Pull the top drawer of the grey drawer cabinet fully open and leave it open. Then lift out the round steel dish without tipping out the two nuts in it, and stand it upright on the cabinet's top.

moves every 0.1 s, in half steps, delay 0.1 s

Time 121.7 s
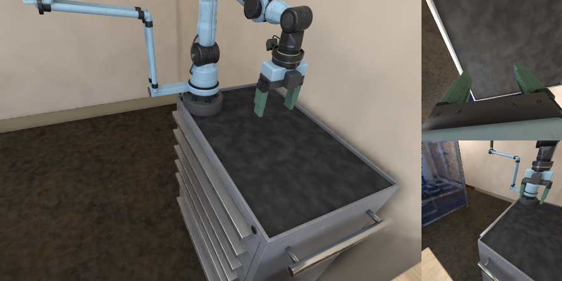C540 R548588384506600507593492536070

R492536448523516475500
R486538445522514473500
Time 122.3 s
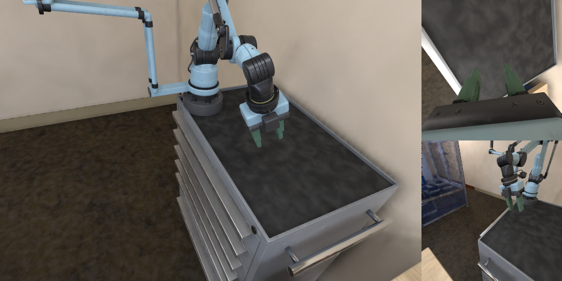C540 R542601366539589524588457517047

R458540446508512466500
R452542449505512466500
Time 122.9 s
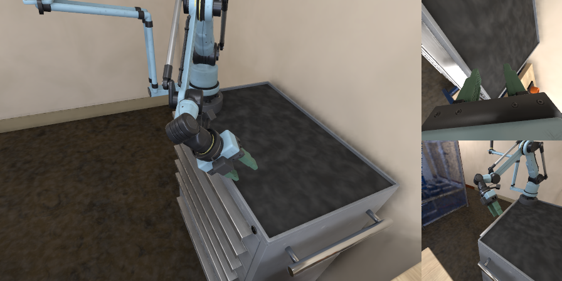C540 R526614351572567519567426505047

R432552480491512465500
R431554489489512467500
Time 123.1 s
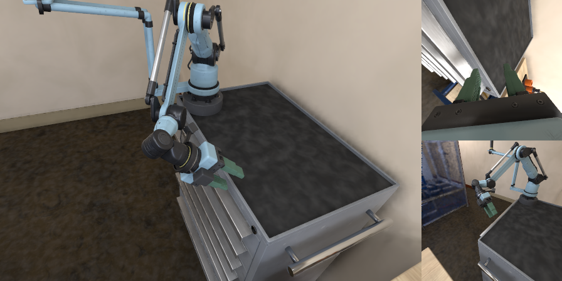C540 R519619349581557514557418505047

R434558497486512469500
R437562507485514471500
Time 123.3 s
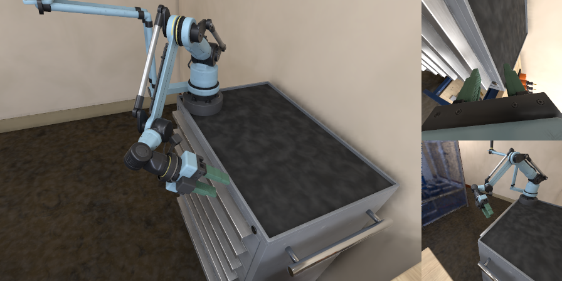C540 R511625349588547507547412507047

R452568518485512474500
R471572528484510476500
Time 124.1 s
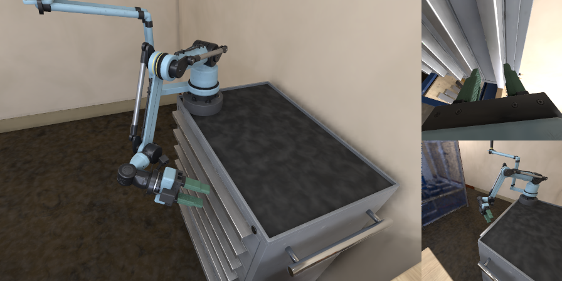C540 R506643355595531496531406514047

hold
R508500503
R524502509
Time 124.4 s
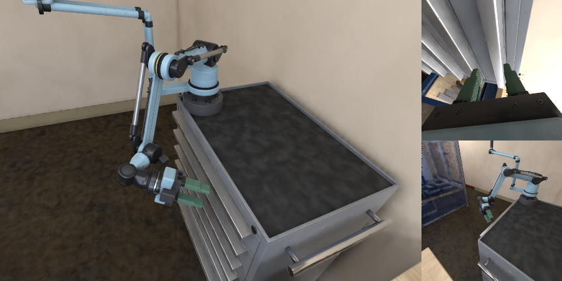C540 R506643355595531496531406514047

R536502514
R541502517500500500477
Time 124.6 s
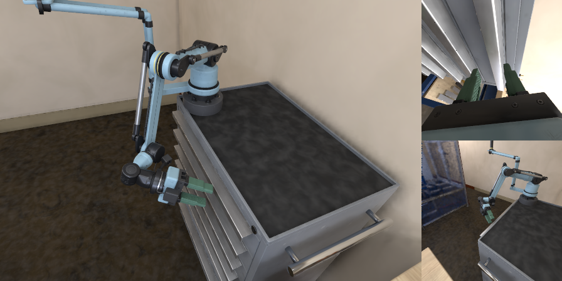C540 R510643357595531496531406514047

R537500515
R530500513
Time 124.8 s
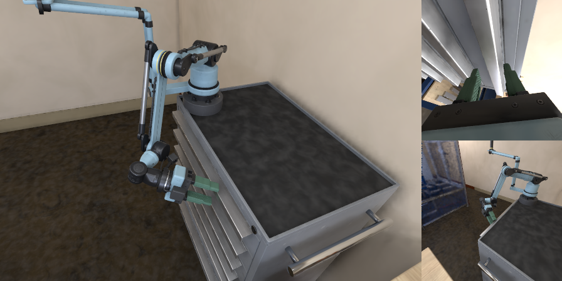C540 R514643358595531496531406514047

R518500508
hold
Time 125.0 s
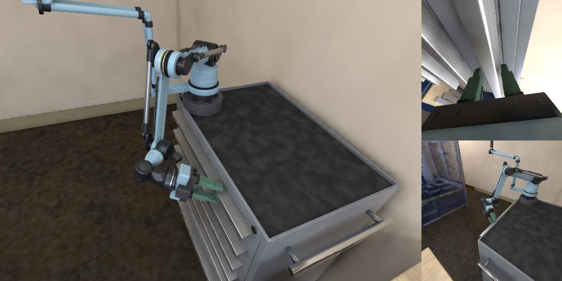C540 R516642359595531495531406514031

R504504502500498500490
R504504502500498500490
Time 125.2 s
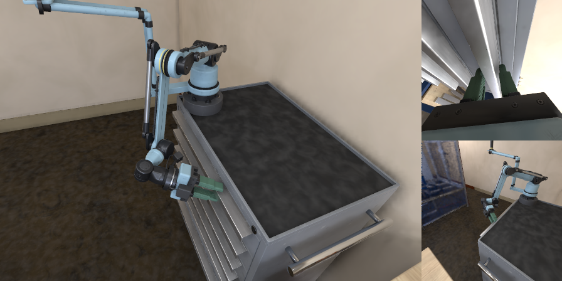C540 R516642359595530496531406513031

R504504502498498501490
hold
hold
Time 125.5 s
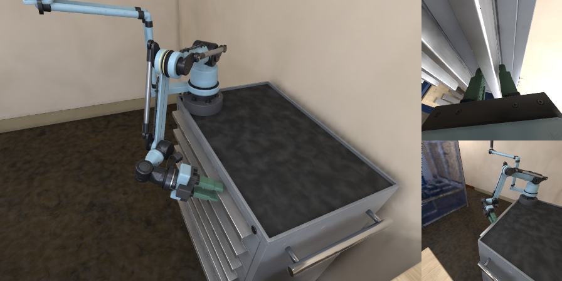C540 R516642359595530496530406513030

R496504498
R488504495
R472504487
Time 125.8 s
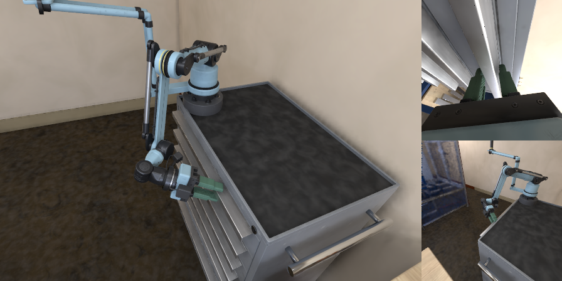C540 R516642359595529496530405513030

R460504482
R445504477
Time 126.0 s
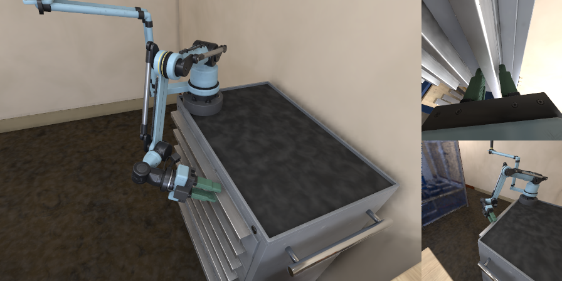C540 R513642358596529497529405513030

R442504474
R452504479
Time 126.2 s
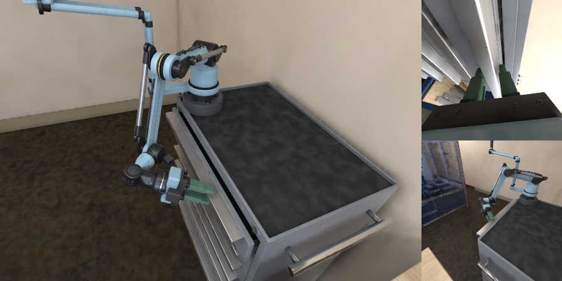C540 R507642355596529497529405513030

R468504485497502505540
R483504493497502505540
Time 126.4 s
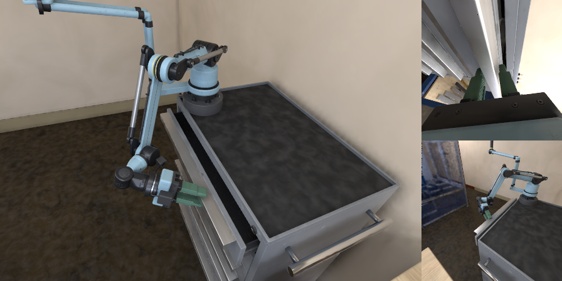C540 R504642354596529497529405513030

R490504495497502505540
R496502498497502503540
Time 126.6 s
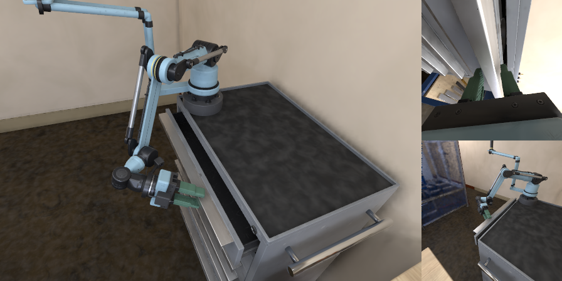C540 R503643353595530497530406513050

R499500498498500501536
R500500500
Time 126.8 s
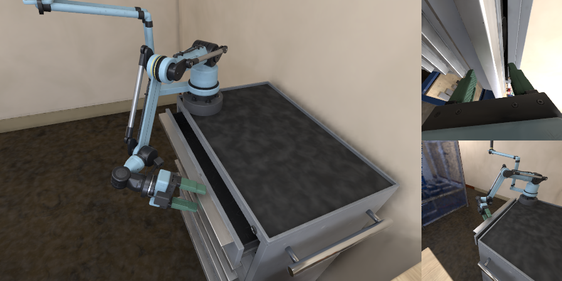C540 R502643353595530496531406514070

hold
hold
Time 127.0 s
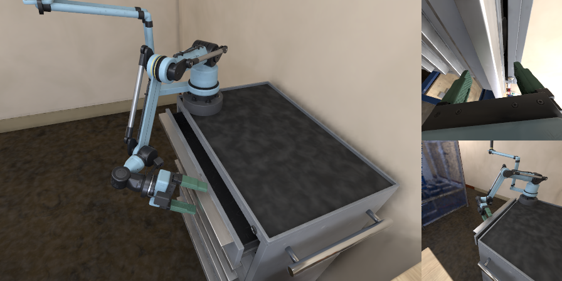C540 R502643353595531496531406514086

R500500500500500503500
R503500503495500512500
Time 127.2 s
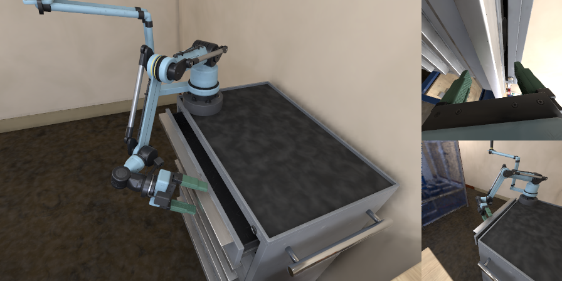C540 R502643353595531496532406514086

R504498507490498522500
R506496510488498529500
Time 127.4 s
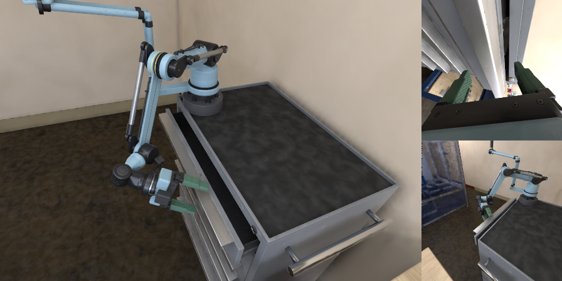C540 R503643354592538496539409517086

R508496512488498535500
R508496512486498536500
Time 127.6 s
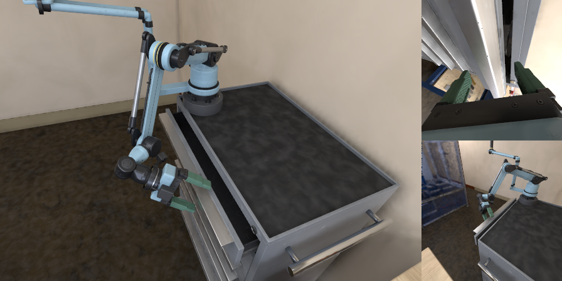C540 R504642355587549494549416521086

R505498512486496536500
R504502510486496536500
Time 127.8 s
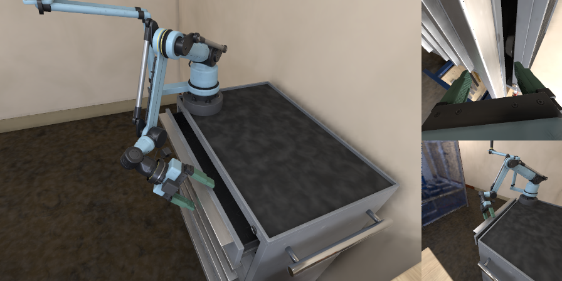C540 R504642356580560492560424526086

R505506509486498536500
R505512506486498536500
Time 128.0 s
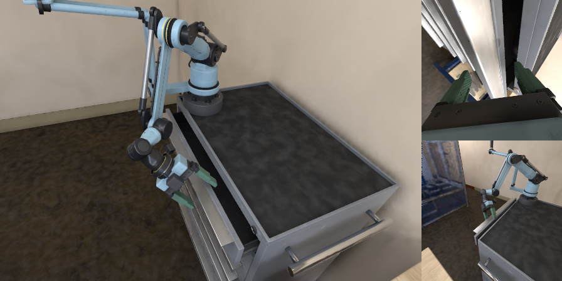C540 R505643357571569490569434530086

R504518505486498536500
R501524502488498535500
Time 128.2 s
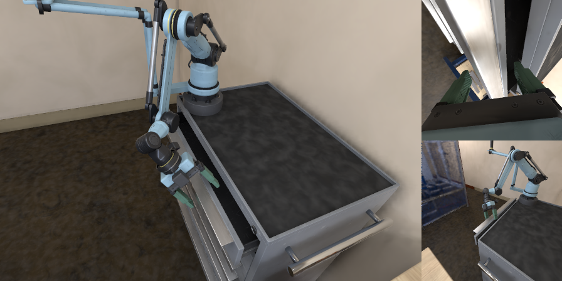C540 R505645358561578487577445534086

R493524498489498536500
R472514487491498535500
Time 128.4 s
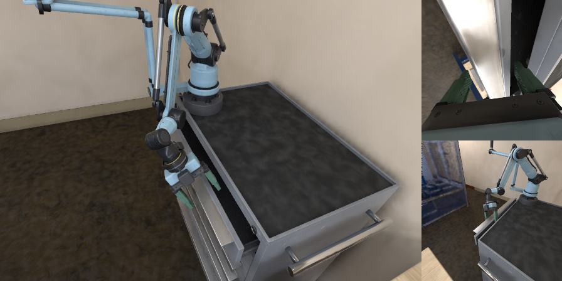C540 R505647358551585484583457537086

R446504475491498532500
R419498462490500531500
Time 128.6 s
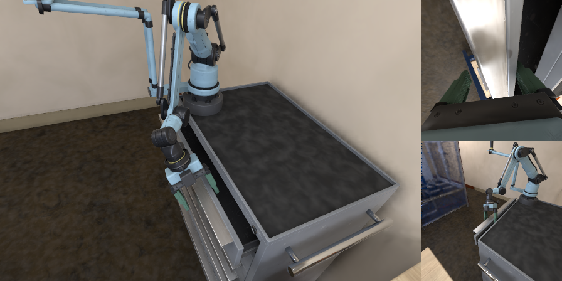C540 R500647356541589482586468539088

R398498454491500529500
R393498451496500525500
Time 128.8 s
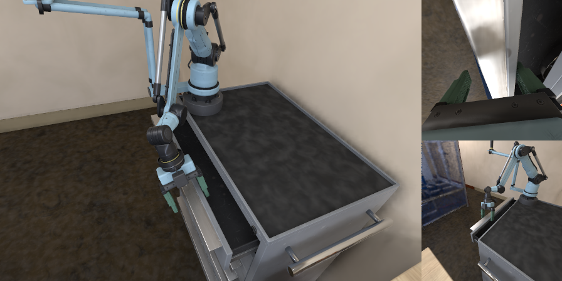C540 R490647351532592479589478540087

R390496451496500522500
R388496449496500520500
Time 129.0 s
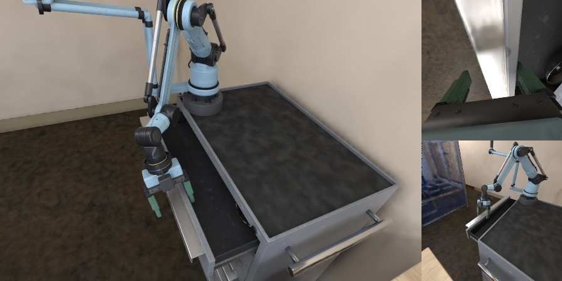C540 R479646346525594478590486541086

R388496449497500518500
R390496451498502515500
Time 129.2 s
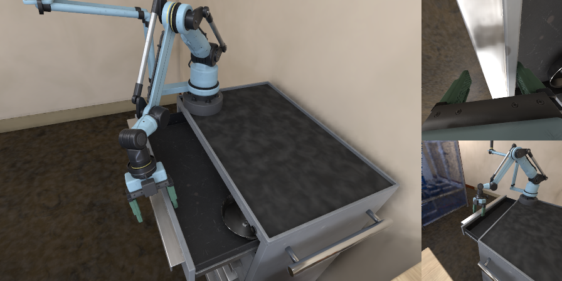C540 R468646341519596478591492541087

R390496451498502515500
R394498452
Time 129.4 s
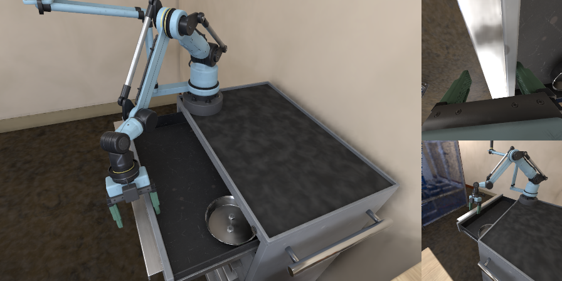C540 R457645336514596477591497541087

R397498452498500507500
R406498457
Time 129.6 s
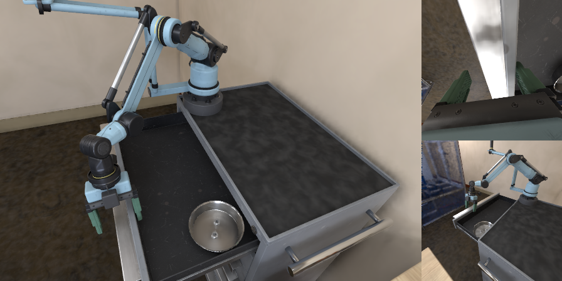C540 R446645331512597477591499541086

R419500462
R435500469
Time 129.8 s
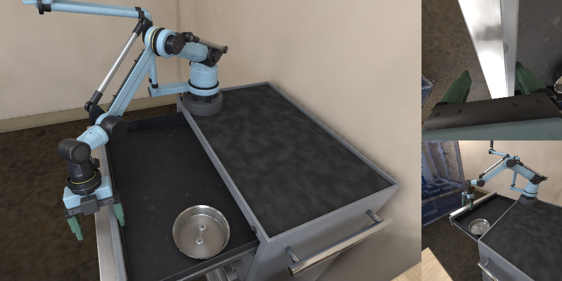C540 R437645327511597477591499541086

R449500476
R464500484
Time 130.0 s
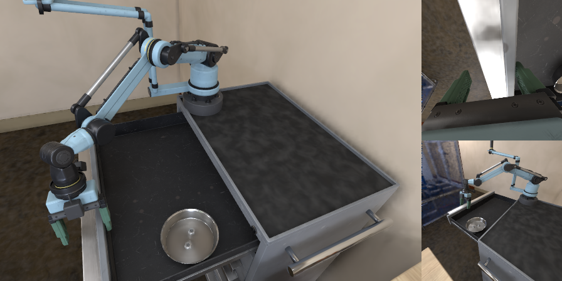C540 R432645325511597477591499541086

R475500490
R488502495
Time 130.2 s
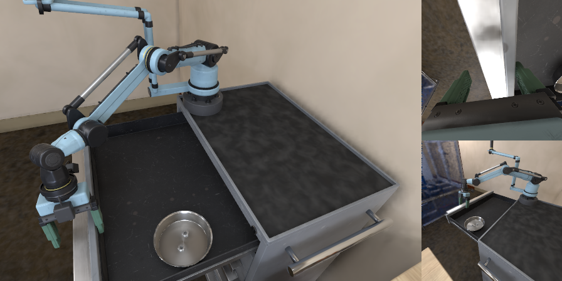C540 R429645324511597477591499541086

hold
hold
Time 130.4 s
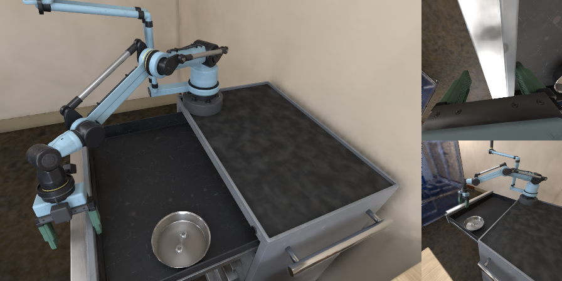C540 R429645324511597477591499541087

R505488503
R514472507498502501460
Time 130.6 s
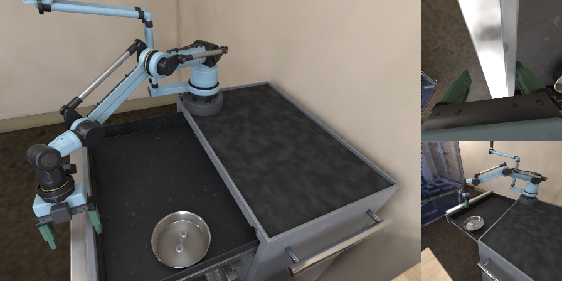C540 R429644324511597477591499541086

R529450509502502499460
R542438511507506496460
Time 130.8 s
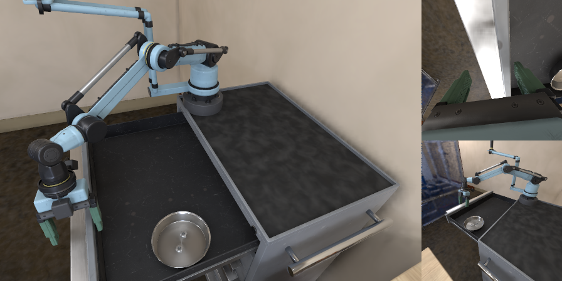C540 R431639325511597477592499540080

R563454508515512490460
R583478504521516484466
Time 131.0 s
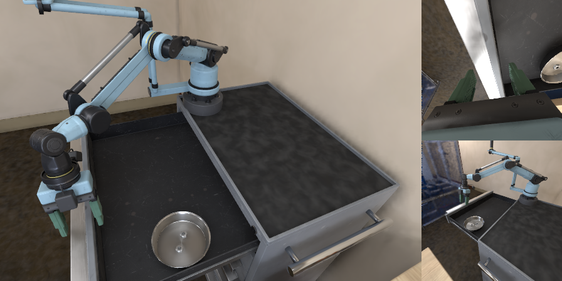C540 R437634326513597481593494536052

R594494500522518483500
R594500500522520483500
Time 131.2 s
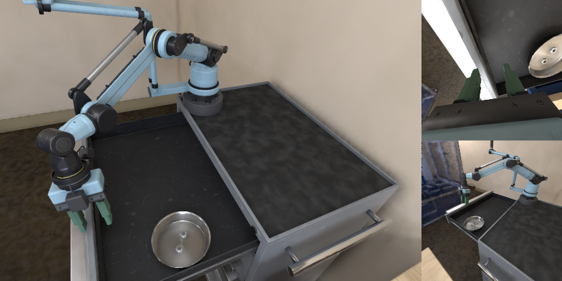C540 R447633326518598488595486529039

R592512499521520481500
R589526499521520481500
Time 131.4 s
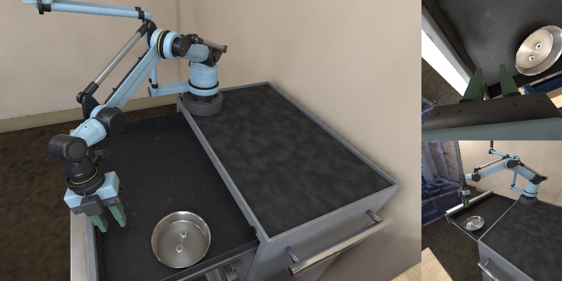C540 R457634326524597494595478520032

R574538499519516486500
R558542499515512490500
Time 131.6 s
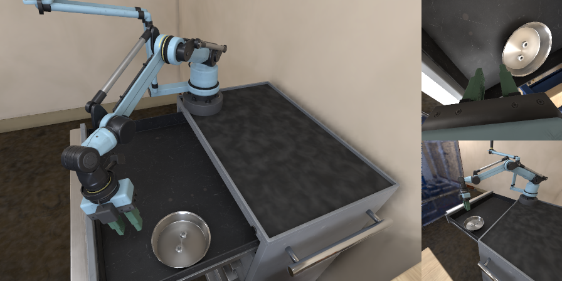C540 R465638325529596499595472512032

R541534498509508492500
R527522500506506495500
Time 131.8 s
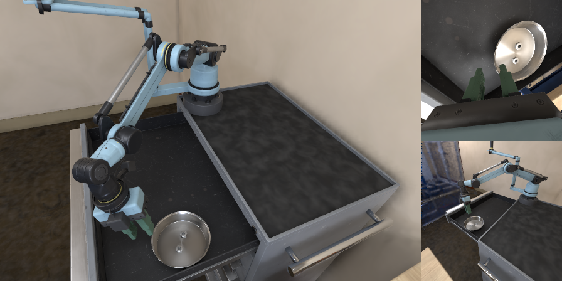C540 R470642325531595501595469508032

R511512501
R503504500
